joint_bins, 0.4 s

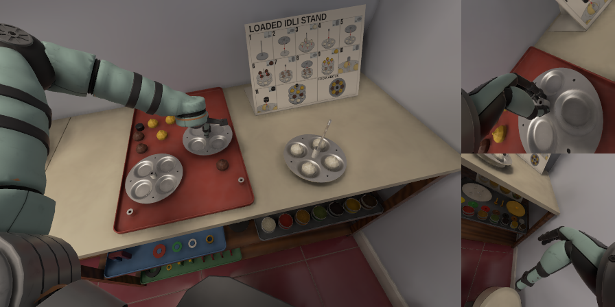R joints 41 134 -77 144 23 -15 98, 303 -409 72, -7 7 -100, 100 -2 -7, 81, tips 13 -10 103, 18 89 104, 3 90 105. L joints 108 70 -122 107 -147 62 -86, 566 312 33, 0 0 -100, -89 -46 0, 11, tips 12 -26 105, 20 -49 106, 5 -51 105. Torso joints 179. Base. Head 22 41. Camera 178 31 507, 54 28 -79, 36 -93 -8

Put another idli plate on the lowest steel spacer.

128 128 128 128 128 128 128 255 128 128 128 128 128 128 128 128 128 155 136 131 141 149 139 102 0 128 128 128 128 128 128 128 128 128 128 128 128 128 128 128
